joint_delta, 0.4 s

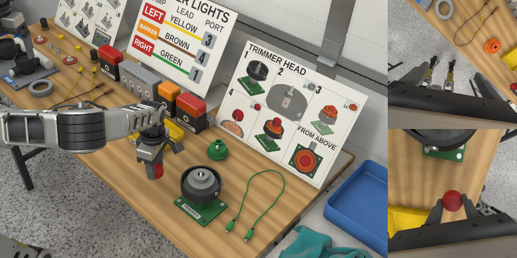R joints 31 112 -62 105 -77 59 -89, 254 -547 69, 0 1 -100, -99 12 0, 44. L joints 111 1 -84 77 110 -100 79, 398 -66 296, 0 0 -100, 0 -100 0, 110. Torso joints 424. Camera -535 -872 981, 72 19 -67, 26 -97 0

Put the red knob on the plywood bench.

R472450465476461438517490
